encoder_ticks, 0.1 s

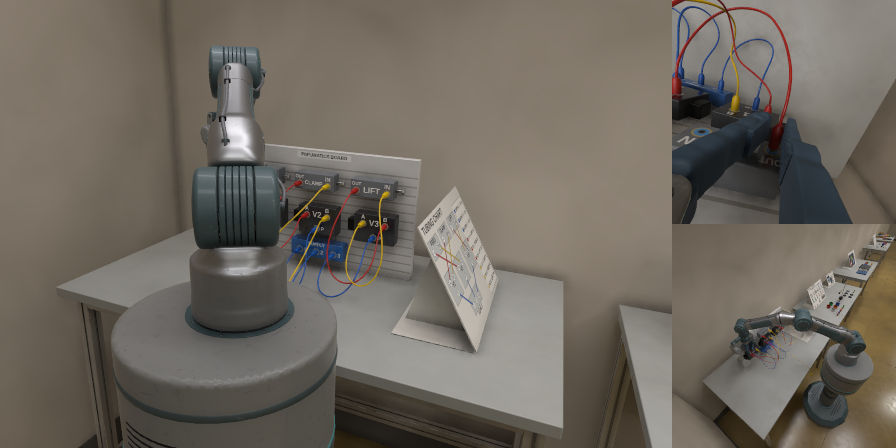R joints -38 57 47 0 75 34, 619 450 260, 1 0 -100, -7 100 -1, 18. Torso joints 254. Base. Camera -542 -455 593, 85 43 -31, 46 -89 3
1621,2699,2584,2043,2904,2430,18,254,0,0,2048

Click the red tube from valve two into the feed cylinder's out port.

1618,2693,2600,2036,2885,2435,26,254,0,0,2048
